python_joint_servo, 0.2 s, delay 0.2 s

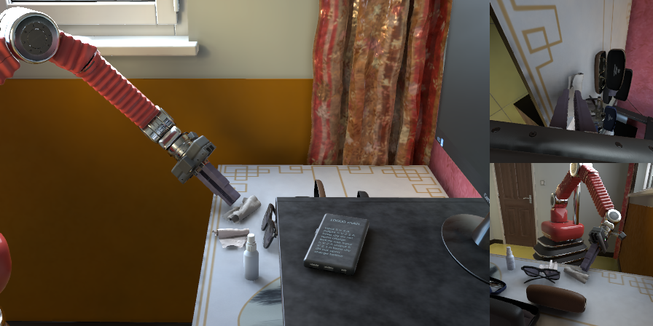R joints -86 54 83 -76 48 36, 273 719 780, 74 26 -62, 59 17 79, 12. Camera 1230 -202 1441, -65 65 -39, 71 70 -1
arm.servo_j([-1.493, 0.950, 1.448, -1.324, 0.834, 0.622])
arm.gripper.move(0.012)

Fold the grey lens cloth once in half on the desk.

arm.servo_j([-1.457, 0.857, 1.446, -1.039, 0.786, 0.323])
